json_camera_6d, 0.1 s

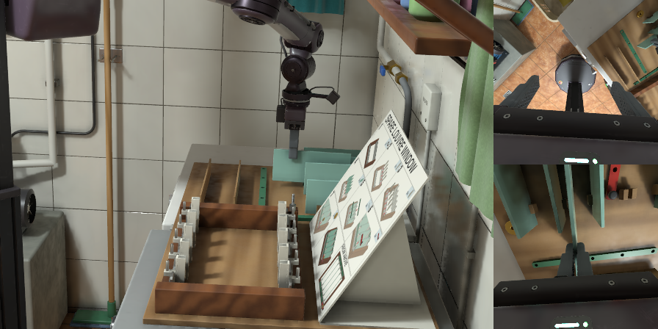R 112 -28 1885, -4 95 31, -9 31 -95, 4. L -150 -468 1976, -4 95 32, 68 26 -69, 110. Base. Camera 669, 4 -95 -32
{"right": {"position": [0.112, -0.028, 1.885], "rotation": [0.995, 0.065, -0.074, -0.091, 0.309, -0.947], "gripper": 0.004}, "left": {"position": [-0.150, -0.468, 1.976], "rotation": [0.735, -0.186, 0.652, 0.677, 0.261, -0.688], "gripper": 0.110}, "base": [0.000, 0.000, 0.000]}

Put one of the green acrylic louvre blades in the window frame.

{"right": {"position": [0.112, -0.069, 1.868], "rotation": [0.995, 0.065, -0.075, -0.091, 0.310, -0.947], "gripper": 0.000}, "left": {"position": [-0.150, -0.468, 1.976], "rotation": [0.735, -0.185, 0.653, 0.677, 0.261, -0.688], "gripper": 0.110}, "base": [0.000, 0.000, 0.000]}
